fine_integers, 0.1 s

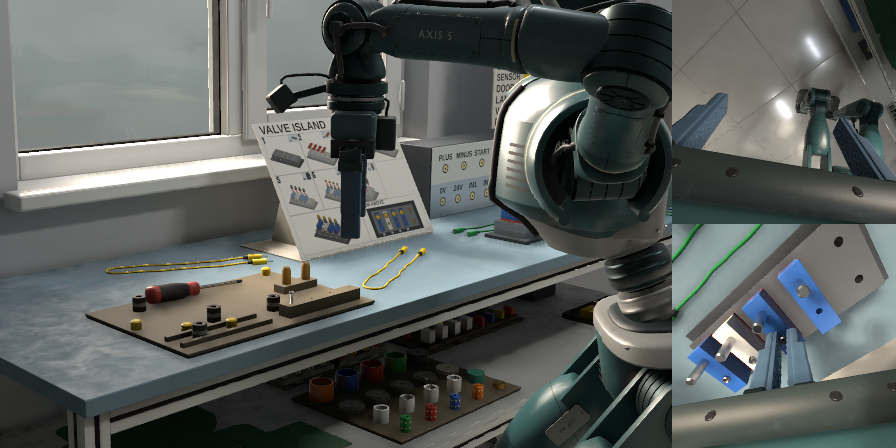R -21 -759 83, -1 -1 -100, -91 -41 1, 8. L 348 370 259, 0 0 -100, 0 -100 0, 110. Base. Camera 287 1441 475, 7 -98 -21, -100 -8 1
-2119,-75884,8338,26314,-16975,-4,783,34766,37044,25901,31413,20,3,11000,0,0,0

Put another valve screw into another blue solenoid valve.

-2129,-76086,8340,21738,-22525,153,0,34757,36994,25881,31420,20,4,11000,-1,-7,-1
